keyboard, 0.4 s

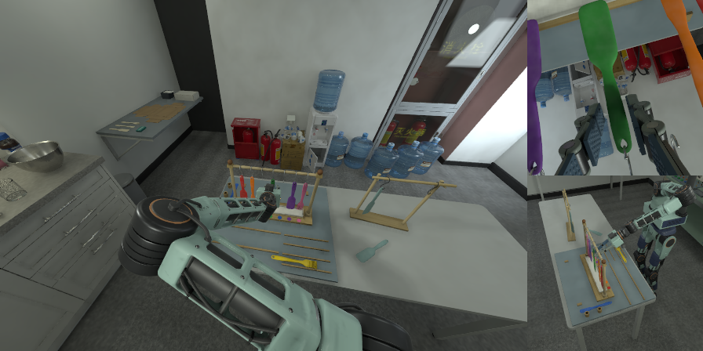R 42 622 595, 15 52 84, -98 0 17, 30. Base. Camera 1599, 0 67 74, 100 0 0

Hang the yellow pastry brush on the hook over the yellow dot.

> a3 r11 s21
